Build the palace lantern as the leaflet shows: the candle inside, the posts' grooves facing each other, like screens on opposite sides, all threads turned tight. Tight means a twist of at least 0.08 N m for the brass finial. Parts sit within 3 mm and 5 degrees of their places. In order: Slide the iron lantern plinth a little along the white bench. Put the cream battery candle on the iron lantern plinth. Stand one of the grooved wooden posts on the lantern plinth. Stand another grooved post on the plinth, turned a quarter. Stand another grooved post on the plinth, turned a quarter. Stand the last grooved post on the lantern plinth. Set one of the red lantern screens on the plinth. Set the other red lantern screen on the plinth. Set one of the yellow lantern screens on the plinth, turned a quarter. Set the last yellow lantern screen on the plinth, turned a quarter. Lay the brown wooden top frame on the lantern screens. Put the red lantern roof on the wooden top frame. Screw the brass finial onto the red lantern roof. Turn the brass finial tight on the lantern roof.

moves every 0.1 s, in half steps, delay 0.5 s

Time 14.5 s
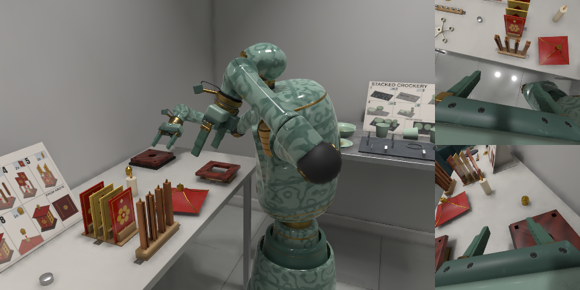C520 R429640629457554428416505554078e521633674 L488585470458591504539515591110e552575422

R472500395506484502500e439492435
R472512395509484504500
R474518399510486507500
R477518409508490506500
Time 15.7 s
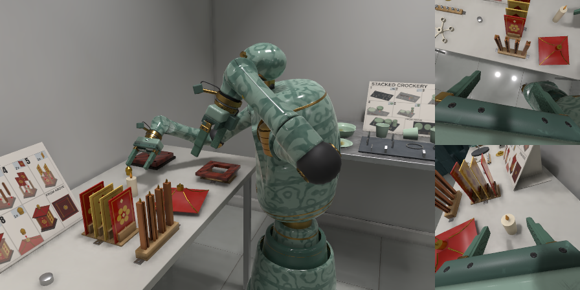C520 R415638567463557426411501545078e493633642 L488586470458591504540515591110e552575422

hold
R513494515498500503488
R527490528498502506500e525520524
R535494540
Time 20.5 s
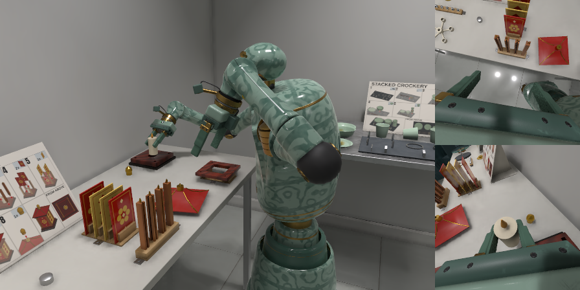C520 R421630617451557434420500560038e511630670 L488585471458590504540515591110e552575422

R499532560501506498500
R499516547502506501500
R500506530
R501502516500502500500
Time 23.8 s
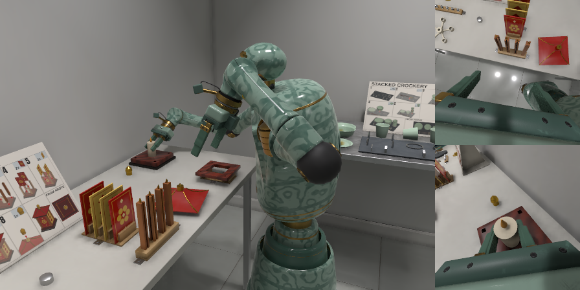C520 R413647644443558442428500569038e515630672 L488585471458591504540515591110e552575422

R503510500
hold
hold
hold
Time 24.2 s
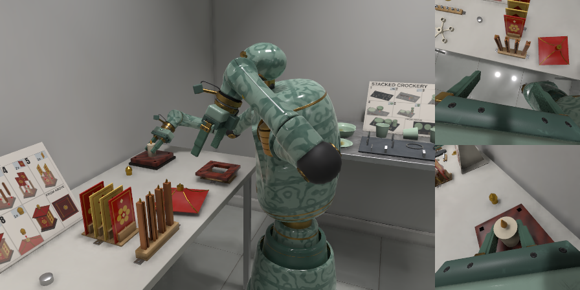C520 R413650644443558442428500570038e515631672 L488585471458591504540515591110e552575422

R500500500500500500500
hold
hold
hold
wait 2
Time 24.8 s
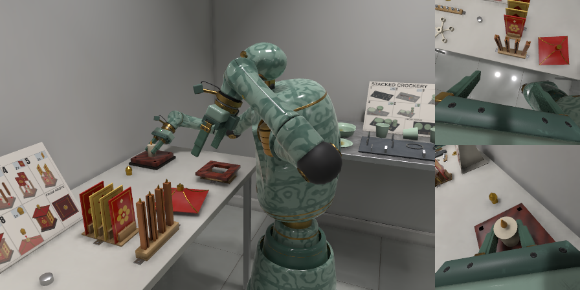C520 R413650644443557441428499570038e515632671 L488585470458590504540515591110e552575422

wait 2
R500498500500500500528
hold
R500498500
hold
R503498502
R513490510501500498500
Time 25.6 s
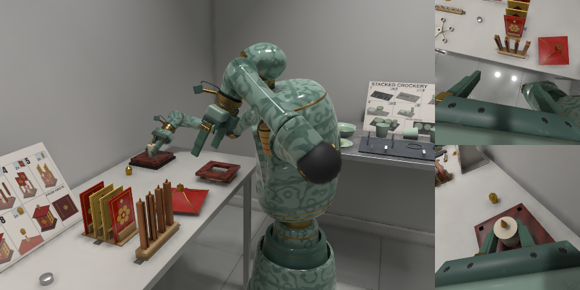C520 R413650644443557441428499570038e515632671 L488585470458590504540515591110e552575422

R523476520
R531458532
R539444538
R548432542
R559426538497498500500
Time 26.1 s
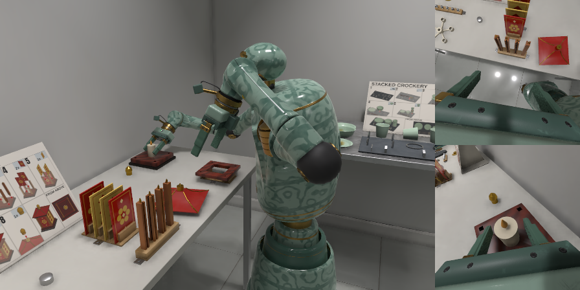C520 R413650644443557441428499570066e515632672 L488585470458591504540515591110e552575422

R570422524493494500500
R578422504491492498500e548478532
R583426483490492497500e549486525
R584432466488490496500e548492519
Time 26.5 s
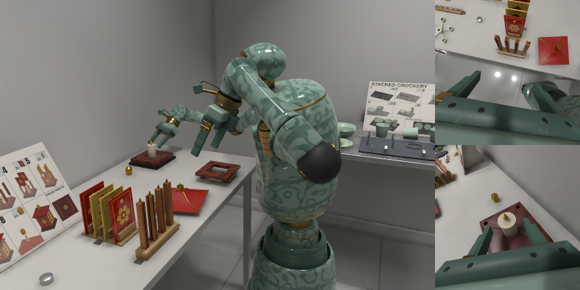C520 R419643650443558442428500570066e520628677 L488585471458591504540515591110e552575422

R582438452488490496500e540496513
R579440442486490495500
R577444433486490495500
R574448426488488493500
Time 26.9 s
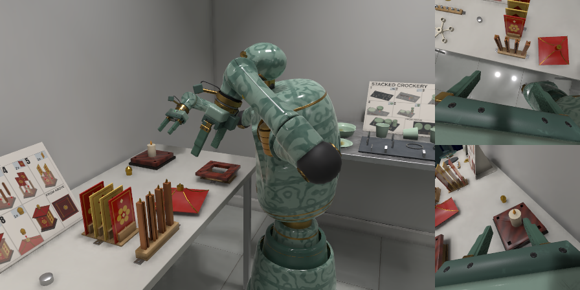C520 R433627655445556439427502568066e530622685 L488585471458591504540515591110e552575422

R568450421488490493500
R562450419489490491500
R555450411492492491500e470500492
R548450408494492491500e453492492
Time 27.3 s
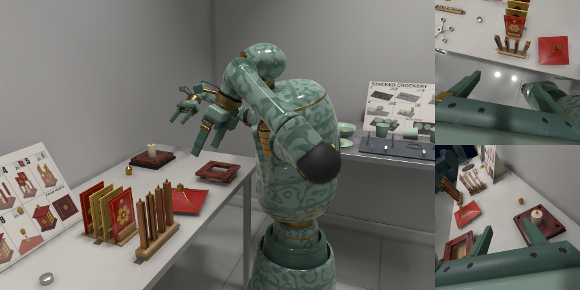C520 R447615648449553432424508564066e539622688 L488585471458591504540515591110e552575422

R540450405496492489500e436482491
R531452403499494489500e419472488
R521454400501494488500e400466479
R513458397503494490500e387462464
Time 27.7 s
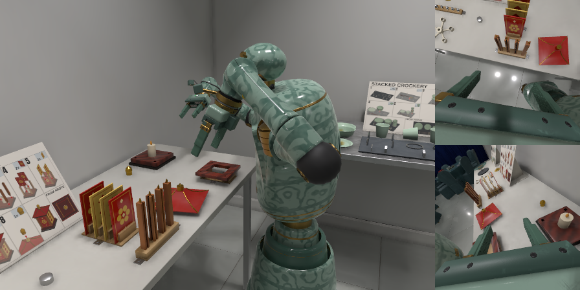C520 R463603630457549424420518557066e540622688 L488585471458591504540515591110e552575422

R506464396503496490500e383458448
R499470393506496492500e386456435
R493480391508496493500e394456424
R488490390508496496500e406460418
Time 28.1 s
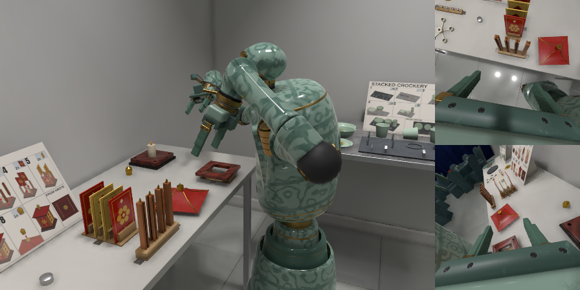C520 R471593611464551422419525553066e528618687 L488585471458591503539515591110e552575422

R483504391508496499500
R479514393508496503500
R476524396508496506500
R477534399507496508500
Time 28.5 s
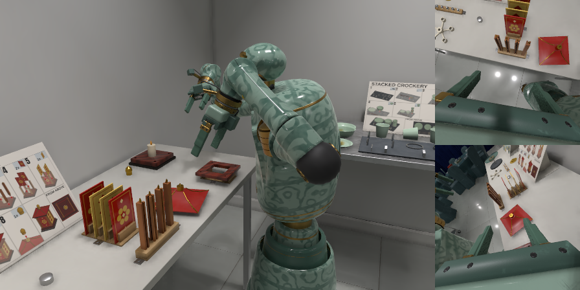C520 R472587590470556423420529552066e504610677 L488585471458591503539515591110e552575422

R475542401506496509500
R475548401506496512500
R479550403505496514500e478518423
R480552404505496514500
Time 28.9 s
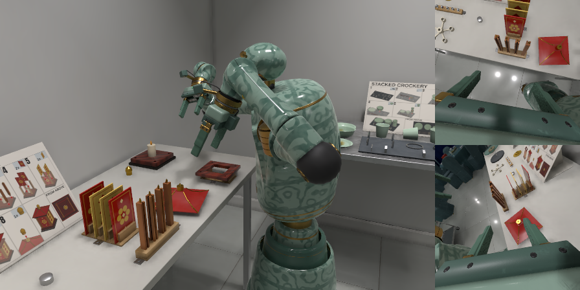C520 R469587568474562426419527551066e487602661 L488586470458591503539515591110e552575422

R480554404503494515500
R483554404503494515500
R487550402502494514500
R491544403502494514500
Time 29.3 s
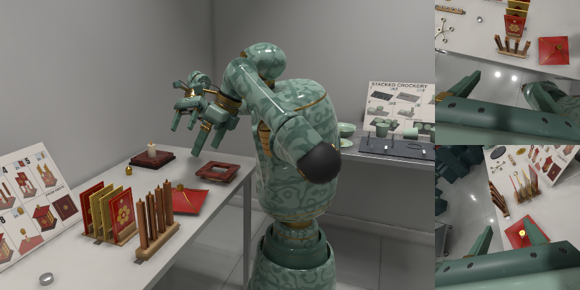C520 R464596547472564429416519550066e480602646 L488585470458591503540515591110e552575422

R496536406501494511500e498496428
R501526413500494510500e498486433
R506512429500496507500e497476448
R509502449e499474462
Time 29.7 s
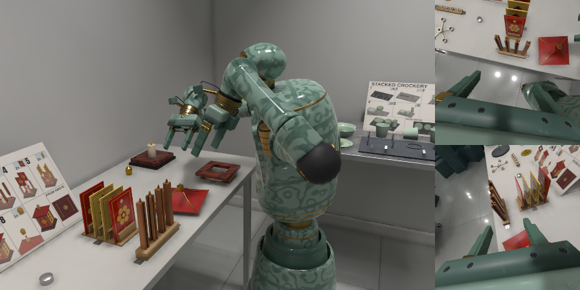C520 R459607528469564430412510547066e477606630 L488585470458591503539515591110e552575422

R508498470500498503500e500482477
R504498485e500494487
Re500500497
hold
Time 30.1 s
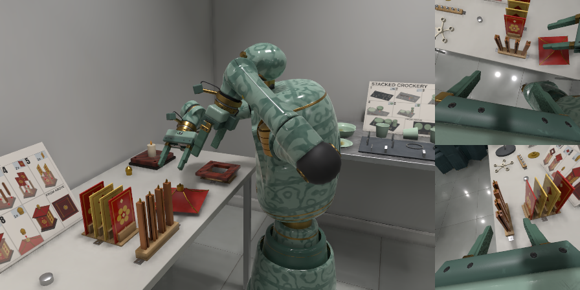C520 R458615509468563429410502543066e476606615 L488586470458591504539515591110e552575422

hold
hold
hold
R499520492500500500467
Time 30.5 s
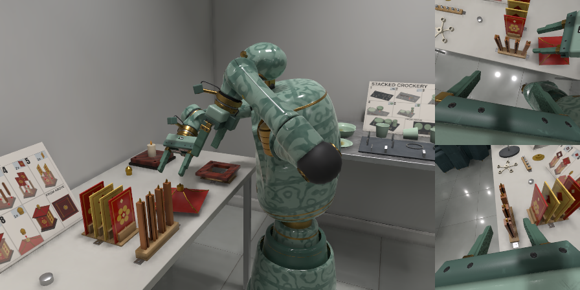C520 R459615501467562429409500542066e476602610 L488585470458590504540515591110e552575422

R496538482e504512491
R493548472e504508485
R490546470499500502500e507512480
R489538471e509518479
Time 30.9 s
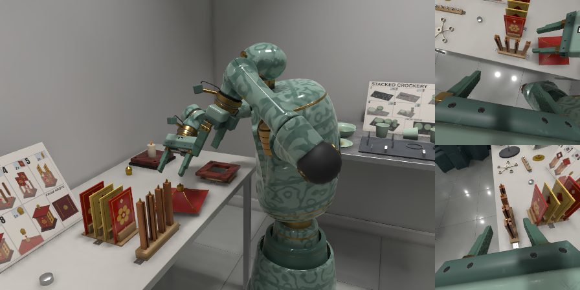C520 R459615501467562429409500542066e476602610 L488585470458590504540515591110e552575422

R490526477
R494514488
hold
hold
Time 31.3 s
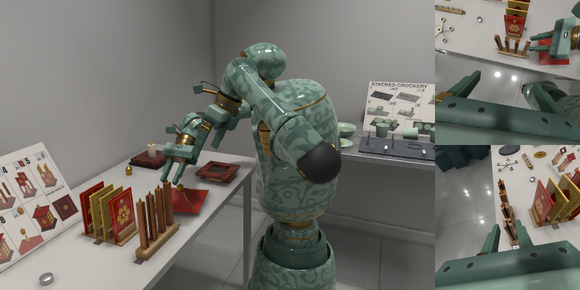C520 R458623497467562429409500542033e477604607 L488585470458591504540515591110e552575422

hold
R500498500500500500467
hold
hold
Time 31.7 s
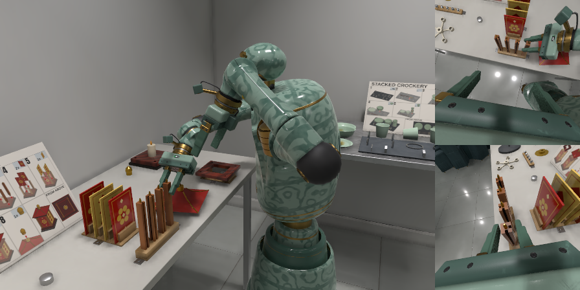C520 R456628493467562429409500542033e478607604 L488586470458591504540515591110e552575422

hold
R502500501
hold
hold
hold
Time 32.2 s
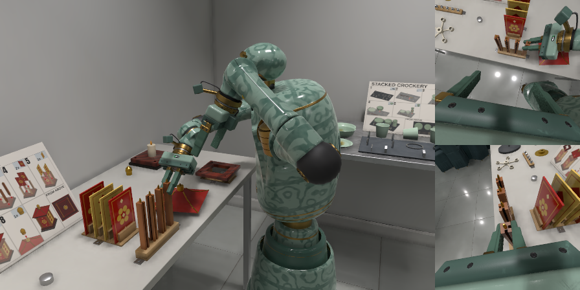C520 R456628493467562429409500542017e478607604 L488585470458591504540515591110e552575422

R503478500e494474501
R502458501e488452503
R500438513500500500500e486444512
R496432532
R490440563
R483460591
R480472608
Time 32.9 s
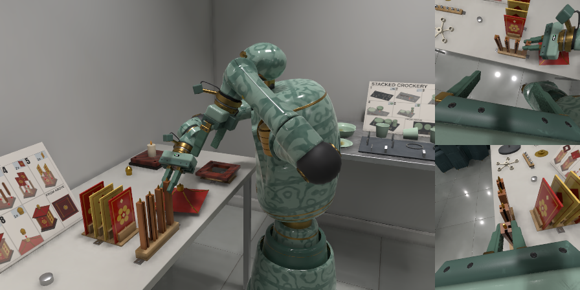C520 R456625493467562429409500542017e478605604 L488585470458591504540515591110e552575422

R479478613
R479482613
R480482611500500500500
R480480611
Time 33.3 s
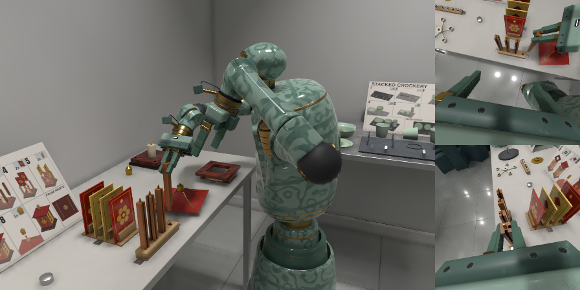C520 R455613502467561429409500542017e475595610 L488586470458590504540515591110e552574422

R480474611
R479470610e532498590
R480464608e535498582
R480462608
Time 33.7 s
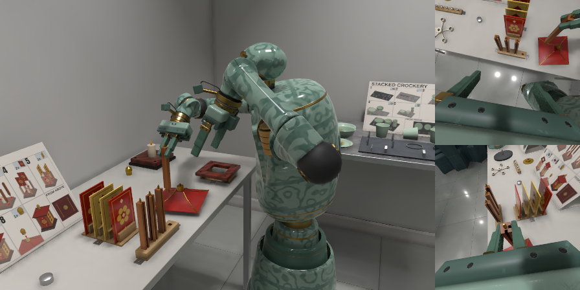C520 R450609525467561428409500542017e475594631 L488585470458590504540515591110e552575422

R479460607
R479460607
R479464607
R479472610
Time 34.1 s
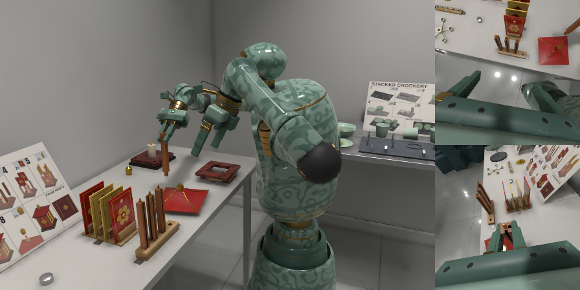C520 R446603548467561428409500542017e481594651 L488585470458590504540515591110e552575422

R479482613500502500500
R479500613
R478518611
R479536607
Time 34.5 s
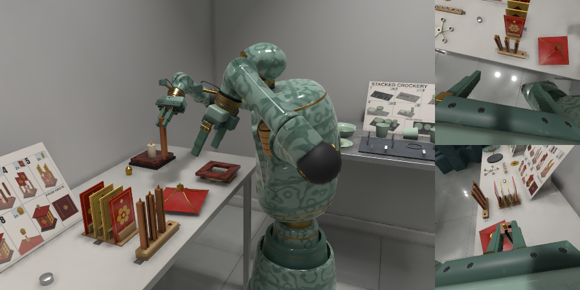C520 R442595570467561428409500542017e489592666 L488585470458590504540515591110e552575422

R482550602
R484558596
R484562593
R484564593
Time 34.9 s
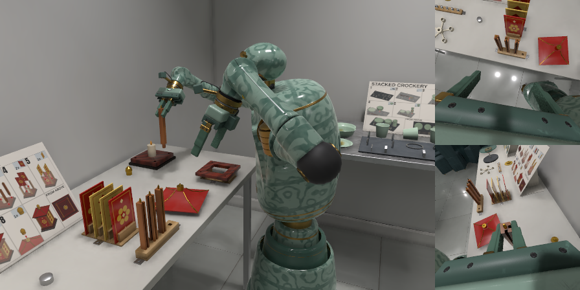C520 R438593593466561428410500543017e500591678 L488585471458590504540515591110e552575422

R484562593503502500500
R485552592
R486538585
R488522569
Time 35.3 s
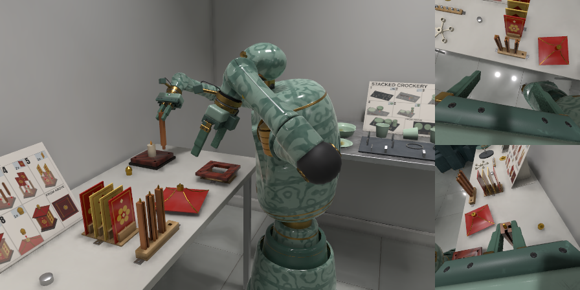C520 R434603614466561428410500543017e511595686 L488585471458590504540515591110e552575422

R491512551
R497504530
R498500516
hold
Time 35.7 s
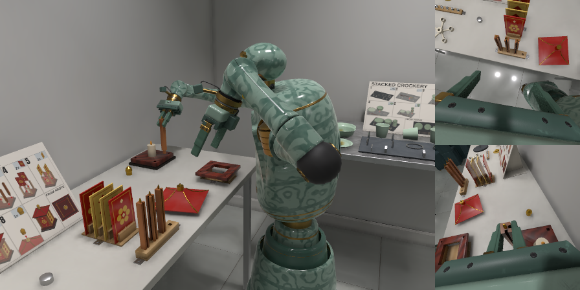C520 R431615633465561429410500544017e518598690 L488585471458590504540515591110e552575422

hold
hold
hold
hold
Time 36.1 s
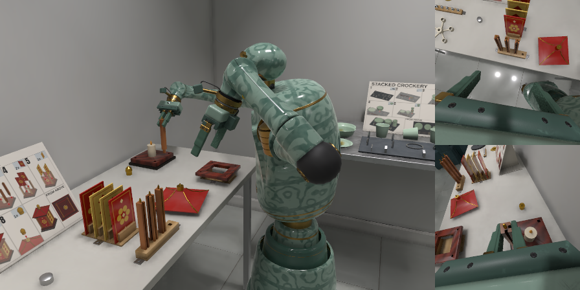C520 R430617643465561429410500544017e519598690 L488585471458590504540515591110e552575422

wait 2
R493500482
R484500462
R474500445
R472500441
R474502442
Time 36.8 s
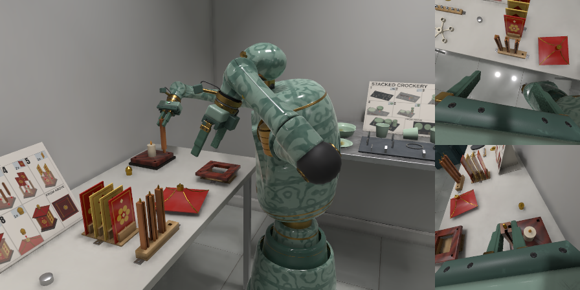C520 R430617643465562429410500544017e519598690 L488585471458591504540515591110e552575422

R478504450
R484508465
R490514480
R496510492
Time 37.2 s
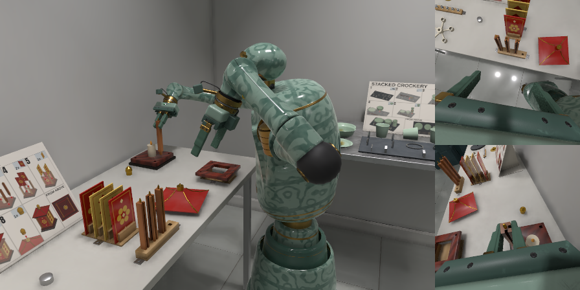C520 R426618635466562429410500544017e515599688 L488585470458591504540515591110e552575422

hold
hold
R501500498
R501504498
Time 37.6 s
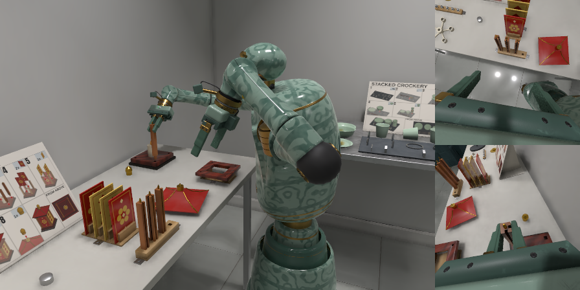C520 R421619626466562429410500544017e509600684 L488586470458591504540515591110e552575422

R501508498
R500510500
R500510500
R501510498
R501510498
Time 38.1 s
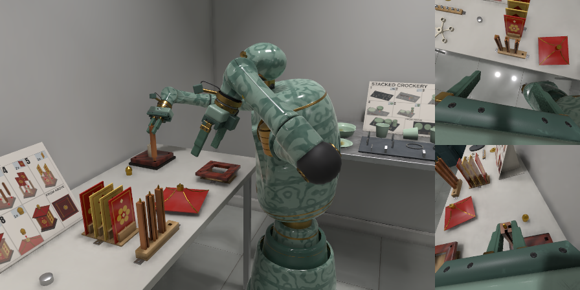C520 R421620625465562429410500544017e508601683 L488585471458591504540515591110e552575422

R500508500497500500500
R500508500
R501510498
R501512498
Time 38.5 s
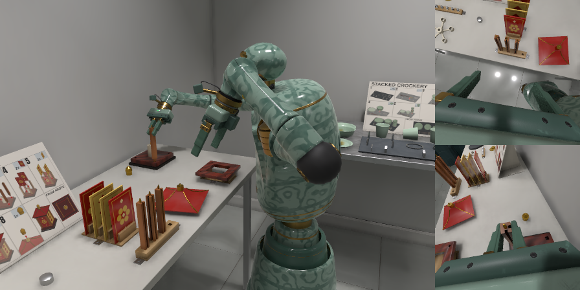C520 R421623625466562429410500544017e508602683 L488585471458590504540515591110e552575422

R501510498
R501508498
R500510497
hold
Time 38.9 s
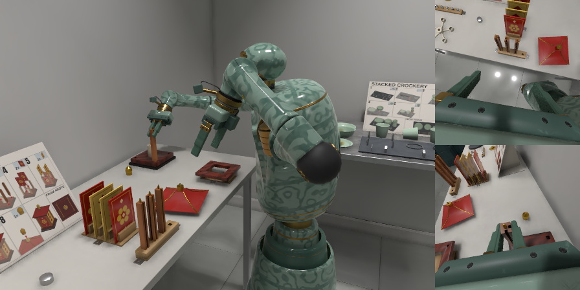C520 R421625625466562429410500544017e508603683 L488585471458591504540515591110e552575422

hold
R500500500500500500500
hold
hold
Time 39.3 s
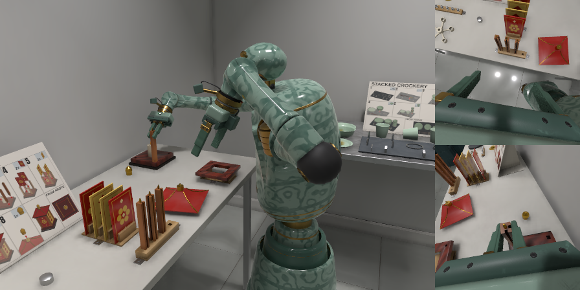C520 R421626625465561429410500544017e509603683 L488585470458590504540515591110e552575422

R500500500
R500498500
hold
hold
hold
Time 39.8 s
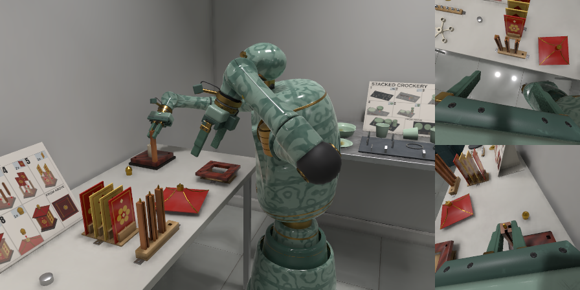C520 R421626625465561429410500544017e509603683 L488585470458590504540515591110e552575422

R503498500500500500516
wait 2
R500500500
R500498503
R504494508
R509486517
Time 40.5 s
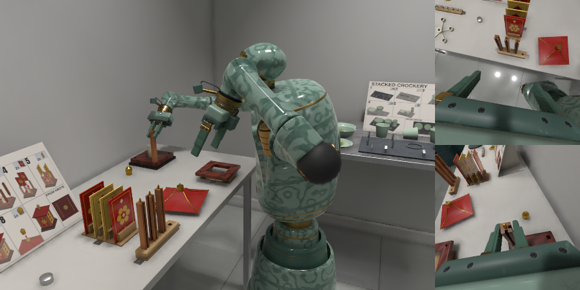C520 R421626625465561429410500544033e509603683 L488585470458591504540515591110e552575422

R515472524
R515458527
R512446524
R509442517
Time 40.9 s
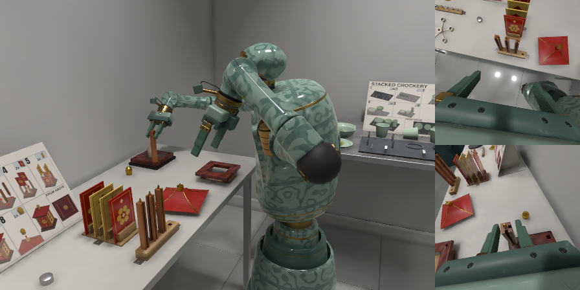C520 R421626625465561429410500544033e509603683 L488585470458591504540515591110e552575422

R506444509
R503454502
R500474500
hold
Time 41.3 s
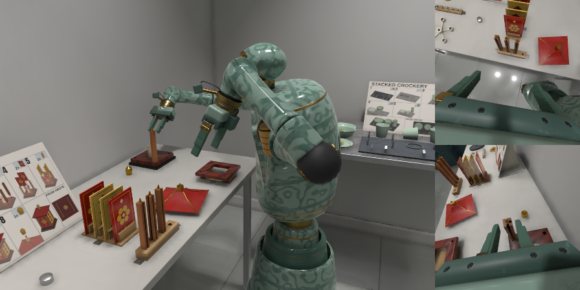C520 R424619630465561429410500544033e511601685 L488585471458590504540515591110e552575422

hold
hold
B499503500
B498510500
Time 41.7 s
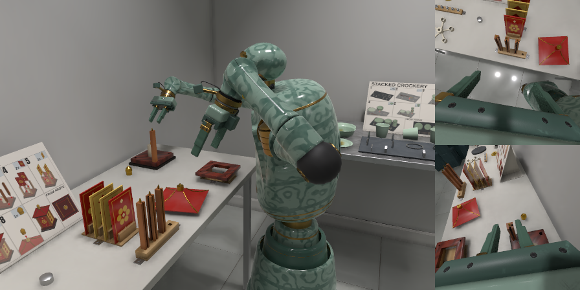C520 R424609632465561429410500544033e511596686 L488585470458590504540515591110e552575422

B497520500
B495530500
B493538500
B491544500
B491549500
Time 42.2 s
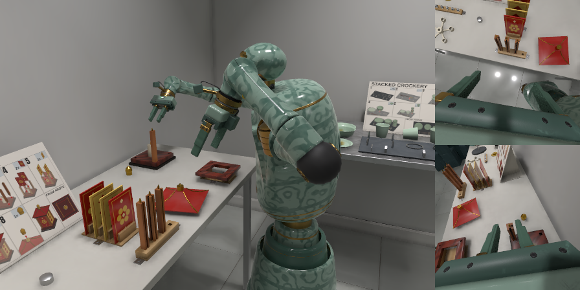C520 R424609632465561429410500544033e511596685 L488585470458591504540515591110e552575422

B490552500
B490553500
B491550500
B492546500
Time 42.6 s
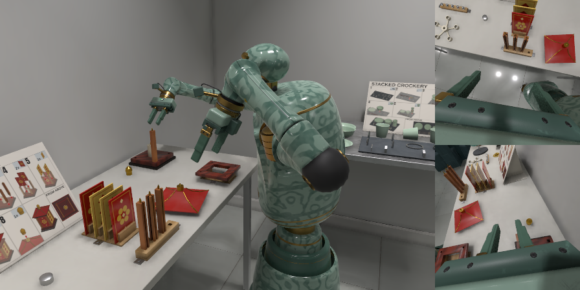C520 R425609620465561429410500544033e512596674 L489585459458591503540515591110e553575411

R500500503 B493540500
B494532500
B495522501
B497512501
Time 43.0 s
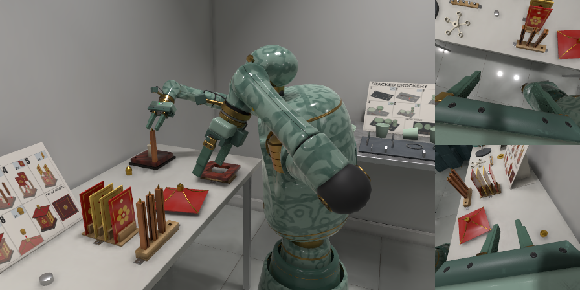C520 R428609599465561429410500544033e514596653 L492586437458591504540515591110e555575389

hold
hold
hold
hold
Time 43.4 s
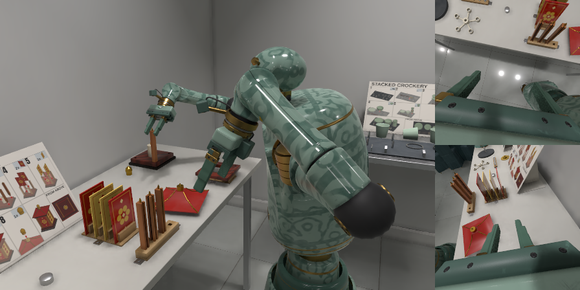C520 R429609581465562429410500544033e516596636 L493586420458590504540515591110e557575372

hold
hold
R507500478
R515502451
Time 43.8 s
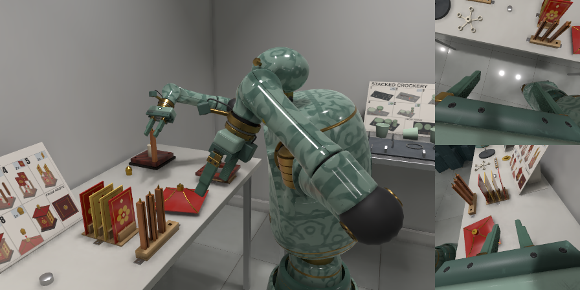C520 R430609579465561429410500544033e517596633 L494585417458591504539515591110e558575369

R523504427
R527506412
R530506402
R532506396500498500500
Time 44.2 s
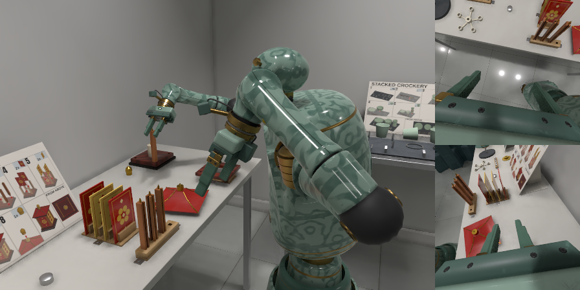C520 R430609579465561429410500544033e517596633 L494585417458591504539515591110e558575369

R534506393
R534506393
R533506394
R533506394
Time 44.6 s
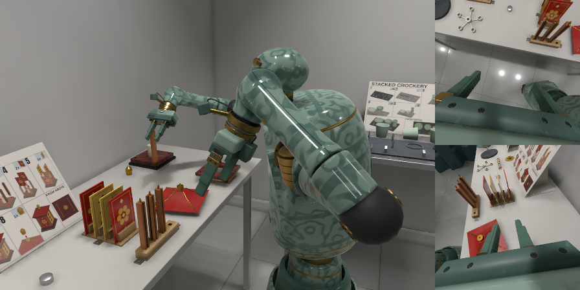C520 R434610565465562429410500544033e516598632 L494585417458591504539515591110e558575369

R533506394500498500500
R533506392
R533506392
R533506394
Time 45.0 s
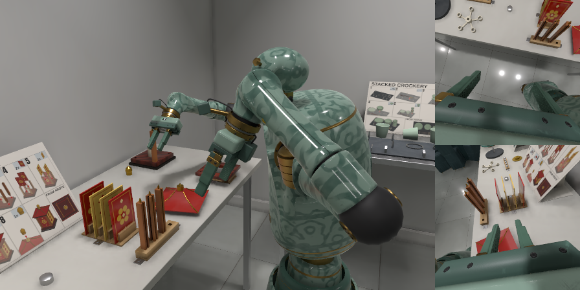C520 R440611543466562429410500543033e510600627 L494585417458591504539515591110e558575369

R531504403
R527504412
R521504430499498502500
R516502449
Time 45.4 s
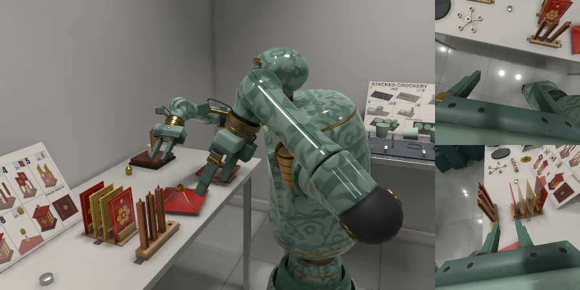C520 R447613521467562429409500542033e501602618 L494585417458591503539515591110e558575369

R509502472
R505500486
hold
hold
